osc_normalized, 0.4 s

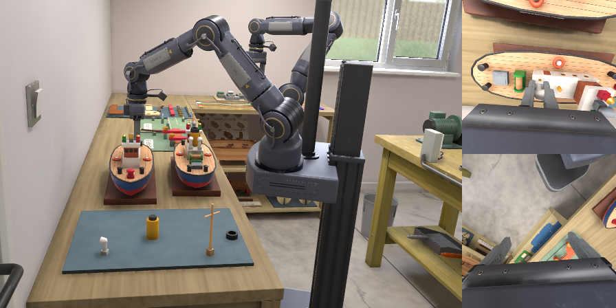R 228 -421 324, 0 1 -100, 43 90 1, 110. L 561 120 158, 0 0 -100, -35 94 0, 14. Base. Camera 4 1571 563, 15 -95 -28, -98 -17 6

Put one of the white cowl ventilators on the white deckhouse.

[0.000, 0.000, 0.000, 0.000, 0.000, 0.000, -1.00, -0.005, 0.008, 0.002, 0.000, 0.000, 0.000, 1.00, 0.000, 0.000, 0.000]
